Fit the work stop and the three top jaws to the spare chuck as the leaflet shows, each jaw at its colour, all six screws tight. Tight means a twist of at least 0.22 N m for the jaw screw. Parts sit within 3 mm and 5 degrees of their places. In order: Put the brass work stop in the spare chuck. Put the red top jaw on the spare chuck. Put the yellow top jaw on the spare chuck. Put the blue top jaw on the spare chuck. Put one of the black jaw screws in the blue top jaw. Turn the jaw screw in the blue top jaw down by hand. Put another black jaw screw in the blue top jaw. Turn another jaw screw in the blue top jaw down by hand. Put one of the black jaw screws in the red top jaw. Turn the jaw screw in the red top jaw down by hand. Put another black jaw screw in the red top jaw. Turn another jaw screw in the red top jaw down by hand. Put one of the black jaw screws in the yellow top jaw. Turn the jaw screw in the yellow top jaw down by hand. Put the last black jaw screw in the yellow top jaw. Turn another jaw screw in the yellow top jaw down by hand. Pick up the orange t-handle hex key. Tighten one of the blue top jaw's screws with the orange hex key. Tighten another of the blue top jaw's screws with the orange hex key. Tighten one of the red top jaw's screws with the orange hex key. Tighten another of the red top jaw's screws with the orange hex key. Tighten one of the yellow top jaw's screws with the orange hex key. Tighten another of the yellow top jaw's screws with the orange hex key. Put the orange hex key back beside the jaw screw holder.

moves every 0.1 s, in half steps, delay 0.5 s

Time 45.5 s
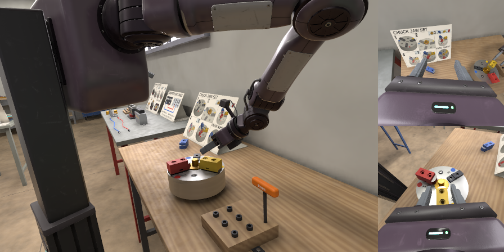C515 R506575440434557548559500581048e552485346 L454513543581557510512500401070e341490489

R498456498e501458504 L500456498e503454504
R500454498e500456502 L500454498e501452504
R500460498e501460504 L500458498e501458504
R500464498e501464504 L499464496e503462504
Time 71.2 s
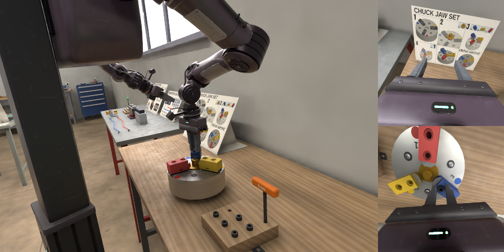C515 R496583460500600500437500578021e533498397 L470547561570557543553500415070e366456517

R500498498500388500500e514468522
R500498498500386500500
R500498498500386500500
R499498496500384500500
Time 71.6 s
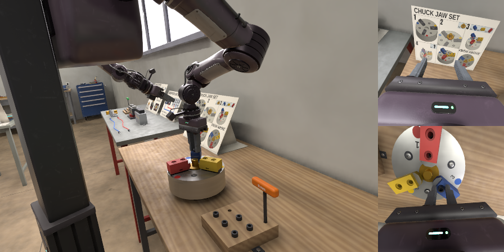C515 R496583459500600500436500576021e533498397 L470547561570557544553500415070e366456517

R501498496500384500500e508464525
R501498496500386500500
R500498498500386500500
R498498498500384500500
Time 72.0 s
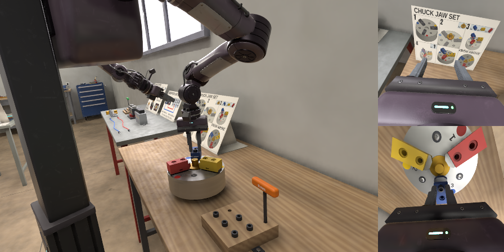C515 R497583460500600500400500499021e536492401 L470547561570557544553500415070e366456517

R500498498502384500500e501462528
R499498496502386500500
R499498496500386500500
R499498496500386500500
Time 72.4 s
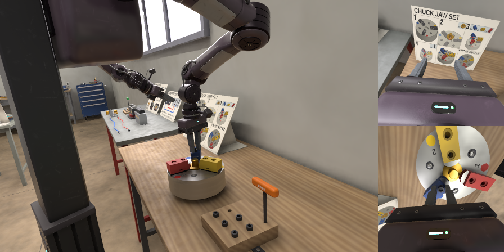C515 R497583459500600500428500430021e538485405 L470547561570557544553500415070e366456517

R502498498500384500500e491458530
R502498498500384500500
R500498498502386500500
R499498496502386500500e496484511
